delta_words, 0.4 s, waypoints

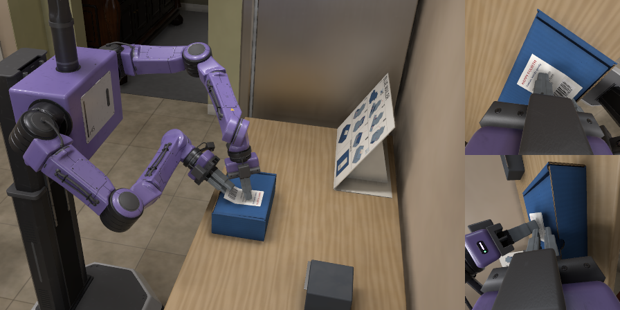R 12 936 1280, 78 47 -42, -48 87 10, 12. L 72 940 1256, 20 97 -14, -97 18 -16, 0. Base. Camera 1031, 2 54 84, 100 -3 0

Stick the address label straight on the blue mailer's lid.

R left 17 up 9 away 3 tipaway 0 open 1 L left 1 down 4 tipaway 0 B500500500
